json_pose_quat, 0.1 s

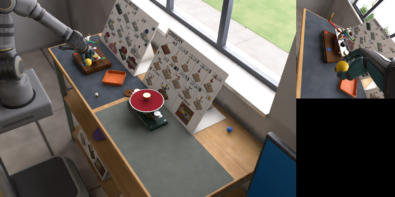R 417 85 115, 0 0 -100, 75 66 0, 31, tips 12 17 104, 20 60 105, 6 60 105. Base. Camera 1 -1200 1043, 38 64 -66, 86 -51 0
{"arm": {"position": [0.417, 0.085, 0.115], "rotation": [0.002, -0.410, -0.912, 0.000], "gripper": 0.031, "thumb": [0.012, 0.017, 0.104], "index": [0.020, 0.060, 0.105], "middle": [0.006, 0.060, 0.105]}, "base": [0.000, 0.000, 0.000]}

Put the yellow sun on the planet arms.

{"arm": {"position": [0.439, 0.138, 0.155], "rotation": [0.002, -0.327, -0.945, 0.001], "gripper": 0.016, "thumb": [0.014, 0.031, 0.102], "index": [0.019, 0.053, 0.104], "middle": [0.006, 0.054, 0.104]}}
